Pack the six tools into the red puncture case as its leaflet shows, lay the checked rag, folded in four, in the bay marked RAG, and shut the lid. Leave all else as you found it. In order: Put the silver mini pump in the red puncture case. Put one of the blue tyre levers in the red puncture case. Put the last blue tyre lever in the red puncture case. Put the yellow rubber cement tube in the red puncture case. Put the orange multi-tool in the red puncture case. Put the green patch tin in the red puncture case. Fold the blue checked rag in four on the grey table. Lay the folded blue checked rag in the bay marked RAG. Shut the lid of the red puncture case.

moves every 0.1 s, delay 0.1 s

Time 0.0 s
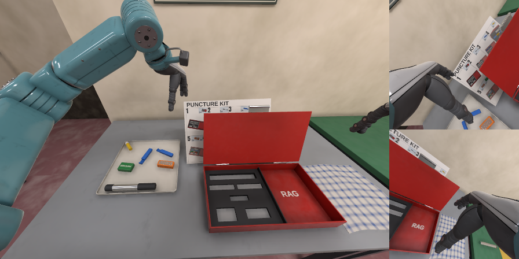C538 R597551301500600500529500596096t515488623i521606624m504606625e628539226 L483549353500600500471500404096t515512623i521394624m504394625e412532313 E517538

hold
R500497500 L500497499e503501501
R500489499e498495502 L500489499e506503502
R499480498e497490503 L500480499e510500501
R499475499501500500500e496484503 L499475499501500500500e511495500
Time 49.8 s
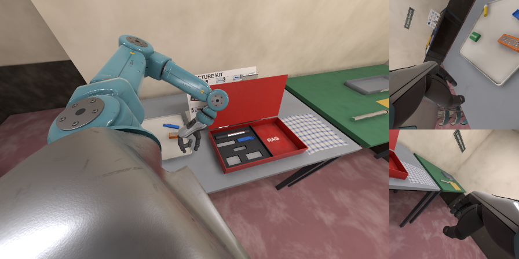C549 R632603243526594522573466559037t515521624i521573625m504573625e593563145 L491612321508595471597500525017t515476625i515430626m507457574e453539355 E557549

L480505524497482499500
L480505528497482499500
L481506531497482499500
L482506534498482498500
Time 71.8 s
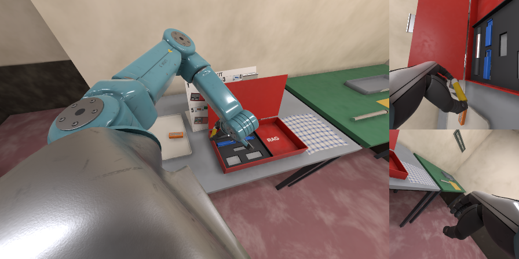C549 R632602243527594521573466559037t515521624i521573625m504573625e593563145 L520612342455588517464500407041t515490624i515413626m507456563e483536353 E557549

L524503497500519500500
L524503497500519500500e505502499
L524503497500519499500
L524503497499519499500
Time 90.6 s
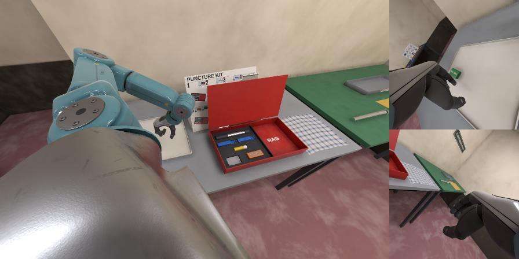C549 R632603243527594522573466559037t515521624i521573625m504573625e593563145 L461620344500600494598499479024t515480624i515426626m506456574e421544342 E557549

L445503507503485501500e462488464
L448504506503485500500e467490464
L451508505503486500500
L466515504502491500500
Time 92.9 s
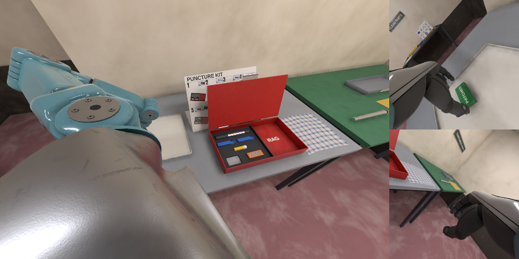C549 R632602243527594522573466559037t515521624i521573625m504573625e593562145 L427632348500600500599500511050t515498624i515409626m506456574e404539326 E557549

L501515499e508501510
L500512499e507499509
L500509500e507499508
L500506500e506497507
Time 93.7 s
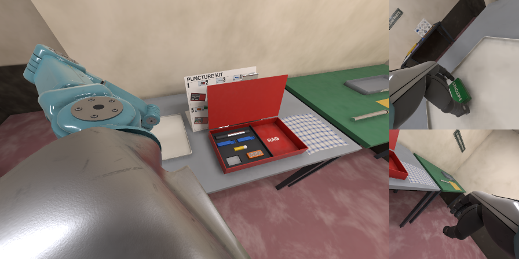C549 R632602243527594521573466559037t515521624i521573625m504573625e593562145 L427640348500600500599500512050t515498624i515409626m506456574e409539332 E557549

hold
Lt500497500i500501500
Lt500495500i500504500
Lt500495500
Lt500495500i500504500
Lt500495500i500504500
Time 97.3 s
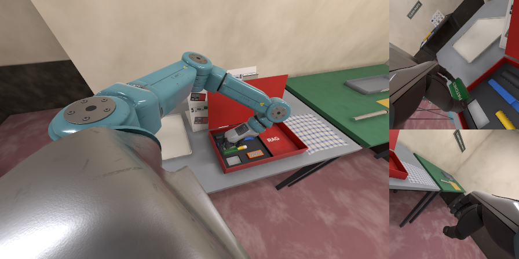C549 R632602243527594521573466559037t515521624i521573625m504573625e593563145 L537616324500600500597500526038t515489625i516416626m506455563e496547348 E557549

L519531497
L506533500
L499527501
L499518500
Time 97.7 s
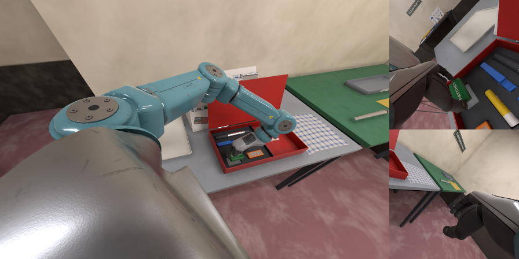C549 R632602243527594521573466559037t515521624i521573625m504573625e593562145 L544629323500600500596500527038t515489625i516416626m506455563e507552341 E557549

L500509500
hold
hold
hold
hold
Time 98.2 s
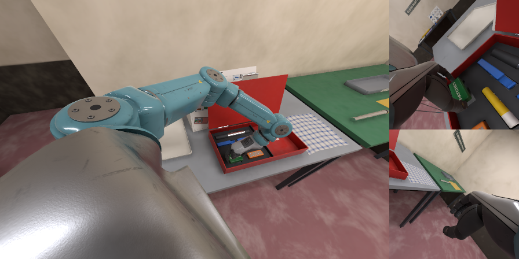C549 R632602243527594522573466559037t515521624i521573625m504573625e593562145 L544632323500600500596500527038t515489625i516416626m506455563e507555340 E557549

L500504500
L500508500
L500510500
L500508500
L500506500
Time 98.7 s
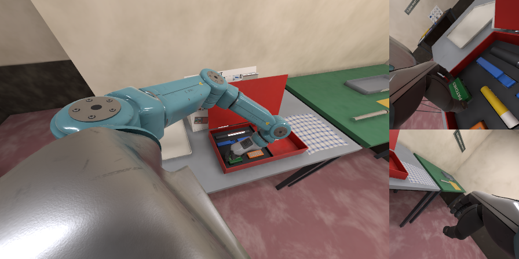C549 R632602243527594521573466559037t515521624i521573625m504573625e593562145 L544635323500600500596500527038t515489625i516416626m506455563e508557339 E557549

L500504500
L500503500
hold
hold
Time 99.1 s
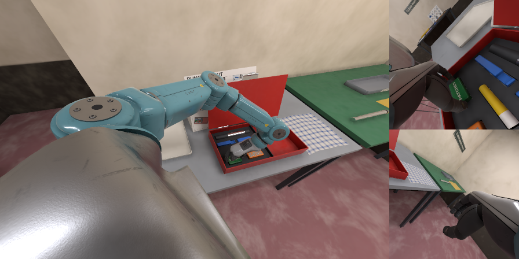C549 R632602243527594521573466559037t515521624i521573625m504573625e593562145 L544637323500600500596500527038t515489625i516416625m506455563e508558339 E557549

Lt502483498i501516498
Lt501494500i500505500
L501500500t500501500i500499500
Lt499501500i500499500
Lt499502500i500499500
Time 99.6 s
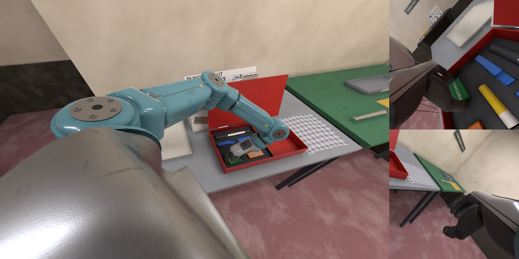C549 R632602243527594521573466559037t515521624i521573625m504573625e593562145 L544637323500600500596500527040t516490625i516415625m506455563e508558339 E557549

Lt499502500i500498500
Lt500505500i500495500m500500502
Lt500505500m500501506
Li500498500m500502507
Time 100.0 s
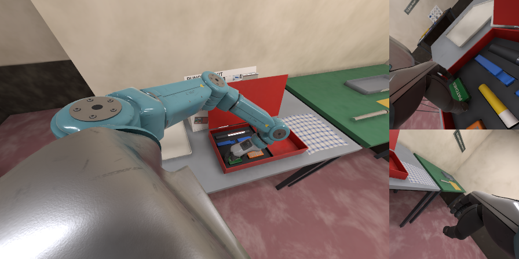C549 R632602243527594522573466559037t515521624i521573625m504573625e593562145 L544637323500600500596500527046t515494625i515411625m506455564e508558338 E557549

Lm500501507
Lm500500505
Lm500500504
L501498501
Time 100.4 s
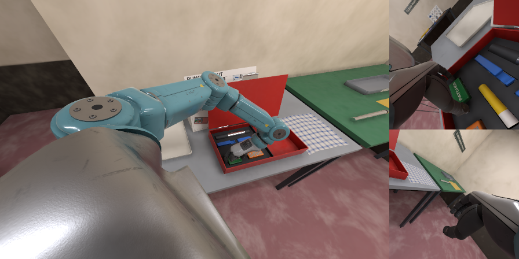C549 R632602243527594521573466559037t515521624i521573625m504573625e593562145 L544637323500600500596500527049t515497625i515410625m506457572e508558339 E557549

L501487501
L500473500
L500460499
L502454496498499500500
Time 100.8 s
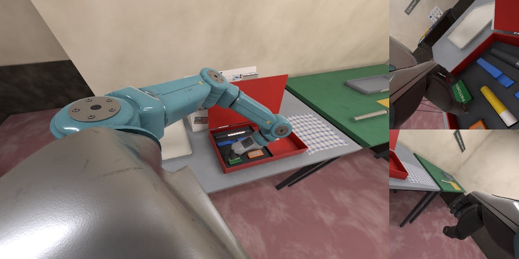C549 R632602243527594522573466559037t515521624i521573625m504573625e593562145 L544631324500600500596500527048t515497625i516410625m506457574e507555340 E557549

L506462488493494498500
L511475479489490495500
L513487474487489493500
L514495473486489493500
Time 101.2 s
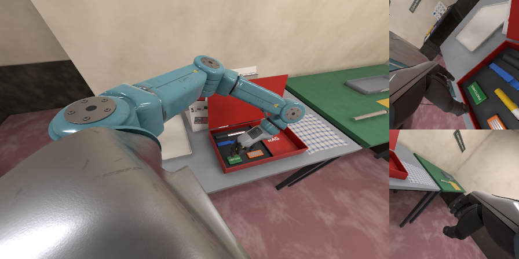C549 R632602243527594522573466559037t515521624i521573625m504573625e593562145 L548615317507599489593498536048t515497625i516410625m506457574e504548343 E557549

L514499473486489492500
L514499473486488491500
L513498475487488492500
L514497476487488493500e491506503
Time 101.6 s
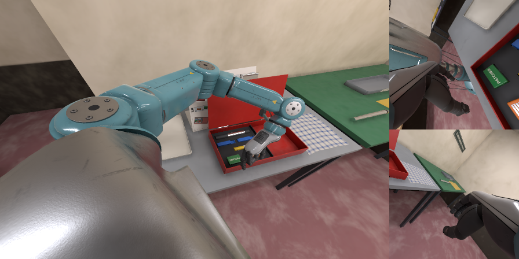C549 R632602243527594521573466559037t515521624i521573625m504573625e593562145 L554614306519595474586496550048t515497625i516410625m506457574e502552344 E557549

L515495478487487493500
L515494480487487493500
L516492482488486493500
L516490484488486494500
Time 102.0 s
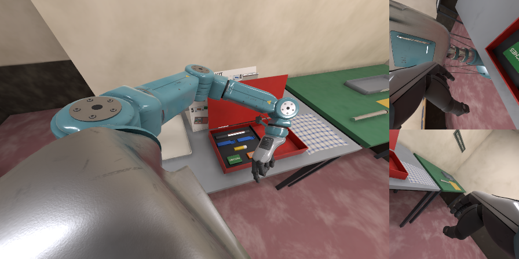C549 R632602243527594522573466559037t515521624i521573625m504573625e593562145 L560612296535586462575499566048t515497625i516410625m506457574e498555345 E557549

L516488486488486495500
L516487488488486495500
L516487490488485495500
L515486491488485496500
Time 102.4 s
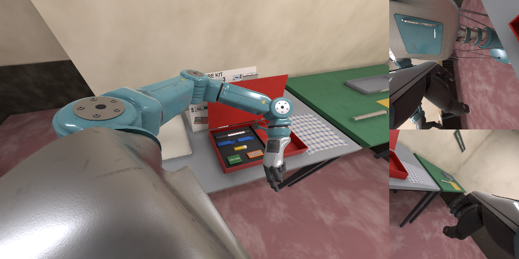C549 R632602243527594522573466559037t515521624i521573625m504573625e593562145 L568606289550575457560506580048t515497625i515410625m506457574e495559346 E557549

L515486494488484497500
L515486496489484497500
L515486499489484497500
L514485501489484498500
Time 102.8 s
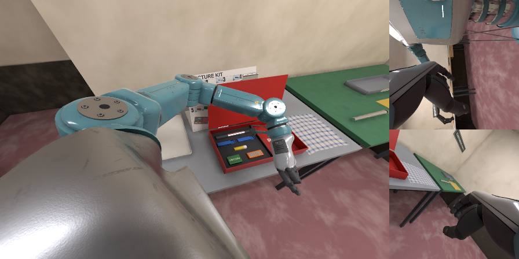C549 R632602243527594522573466559037t515521624i521573625m504573625e593562145 L575600287563565459540518590048t515497625i516410625m506457574e490562347 E557549

L514485504489484499500
L514486506489485499500
L513486508489484499500
L512487509490484500500
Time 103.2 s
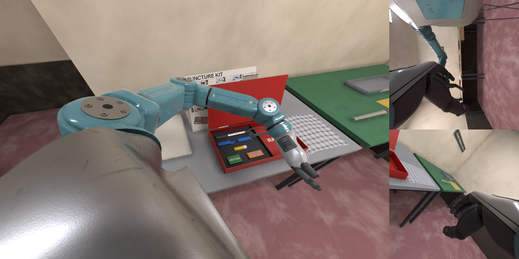C549 R632602243527594522573466559037t515521624i521573625m504573625e593562145 L583593289575557466516534593048t515497625i516410625m506457574e485566348 E557549

L511487511490484501500
L511488512490484501500
L510489513490483501500
L508491515490483502500
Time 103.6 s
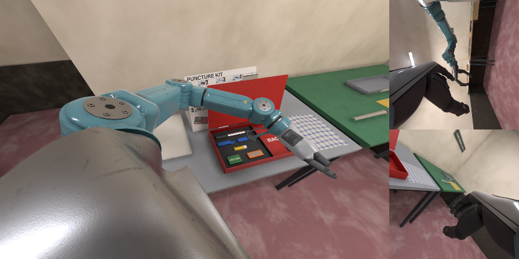C549 R632602243527594522573466559037t515521624i521573625m504573625e593562145 L587588293580554475496546589048t515497625i516410625m506457574e482566348 E557549

L507493517491484503500
L506493519491484503500
L505494520490484503500
L504496521490484503500
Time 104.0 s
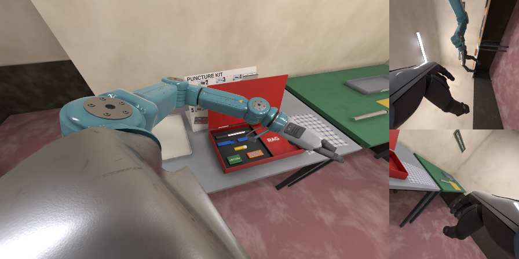C549 R632602243527594522573466559037t515521624i521573625m504573625e593562145 L591584301583555488474557577048t515497625i516410625m506457574e478565350 E557549

L502497522490484503500
L501498523491483504500
L499500523491483505500
L498502524491484505500
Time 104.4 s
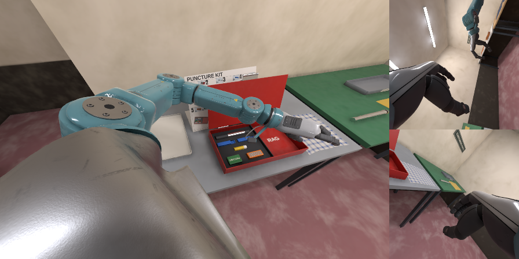C549 R632602243527594522573466559037t515521624i521573625m504573625e593562145 L592583311581558499453566559048t515497625i516410625m506457574e475562351 E557549

L496504524492484505500
L494505524492484506500
L492507523491484507500
L490508523491484507500
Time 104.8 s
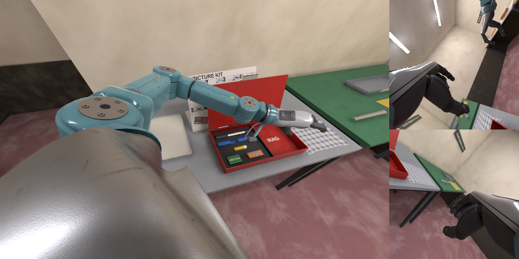C549 R632602243527594522573466559037t515521624i521573625m504573625e593562145 L590585322575565510436568537048t515497625i516410625m506457574e472558353 E557549

L488509521492485508500
L485511521492485508500
L484512519493485508500
L482513519493485509500
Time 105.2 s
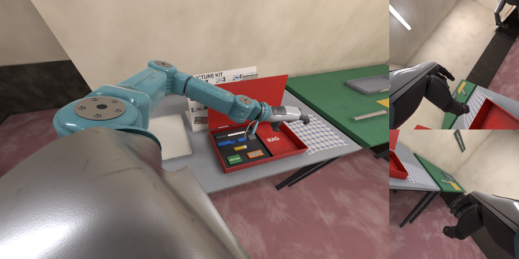C549 R632602243527594522573466559037t515521624i521573625m504573625e593562145 L583590333562576518422562509048t515497625i516410625m506457574e468554354 E557549

L481513518492485509500
L480513518492485509500e494492501
L480514516491485509500
L480513516491485509500
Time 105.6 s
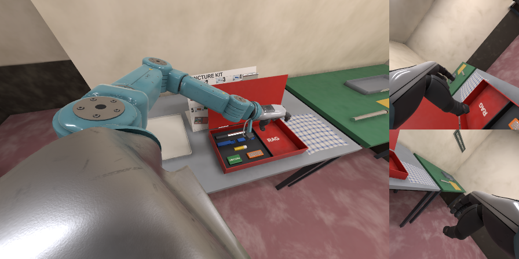C549 R632602243527594522573466559037t515521624i521573625m504573625e593562145 L575595339549585521416552487049t515497625i516410625m506457574e465552354 E557549

L481513514492487508500
L483511513493488506500
L485510511494490505500
L488508508495492504500
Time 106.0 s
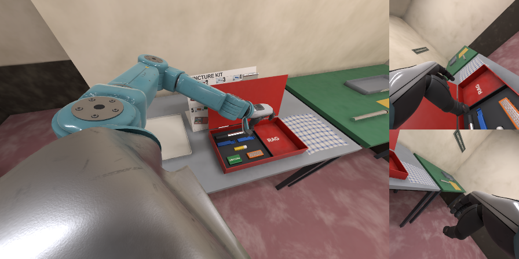C549 R632603243527594522573466559037t515521624i521573625m504573625e593562145 L567601345536592518415540464049t515497625i516410625m506457574e462551355 E557549

L493504504497496503500
L498501501
hold
hold
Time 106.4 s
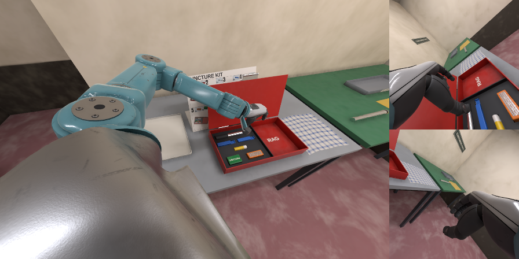C549 R632603243527594522573466559037t515521624i521573625m504573625e593562145 L563603348530594516417534457049t515497625i516410625m506457574e460550355 E557549

Li500499500m500500501
Lt500504500i501495500m499499512
Lt500509500i503491500m498489532
Lt500513499i505490500m498460547
Lt500511498i505490499m499441537
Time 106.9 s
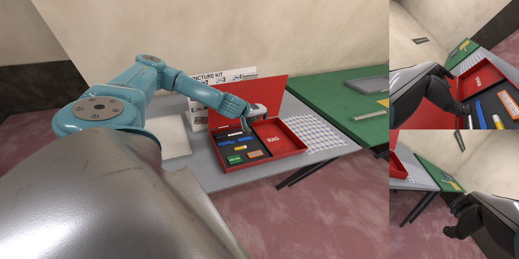C549 R632603243527594521573466559037t515521624i521573625m504573625e593562145 L563603348530594516417534457061t515503625i517402625m505453597e461550355 E557549

Lm500449518
Lt500503499i501497499m500475502
Lm500490499
hold
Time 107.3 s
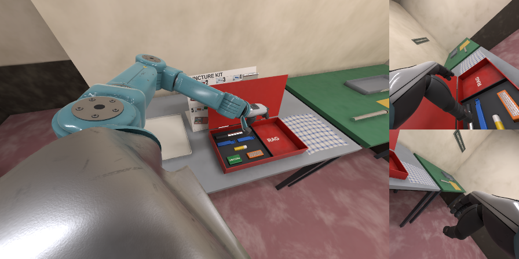C549 R632602243527594522573466559037t515521624i521573625m504573625e593562145 L563603348530594516417534457096t515512623i521395625m504397626e461550355 E557549

hold
E496499
E476493
E446484
E414474
